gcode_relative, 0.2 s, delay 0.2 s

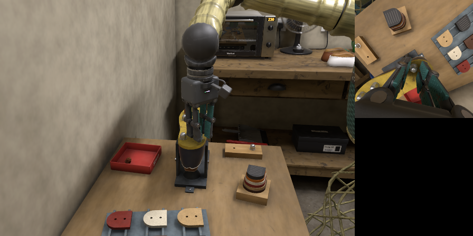R 628 221 175, 0 0 -100, 70 71 0, 24. Camera 547 927 535, 18 -89 -41, -98 -19 -2

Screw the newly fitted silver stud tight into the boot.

G91 G1 X0.0 Y0.6 Z0.2 A0.0 B0.0 C22.6 S24.0
